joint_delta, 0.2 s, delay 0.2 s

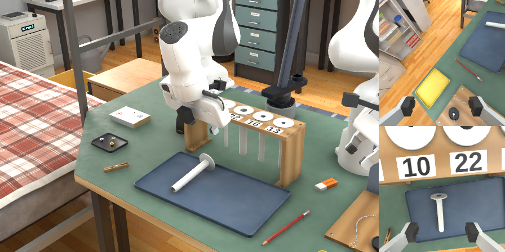R joints 50 25 -3 108 16 58 -146, 436 98 861, -28 0 -96, -7 100 2, 70. L joints -40 -26 3 164 70 43 42, 401 530 946, 63 -31 -71, -64 -74 -24, 80. Camera 1183 962 1467, -56 -68 -47, -76 65 -3

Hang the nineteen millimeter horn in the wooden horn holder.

R506552505521478417479500 L500500499500500501499500
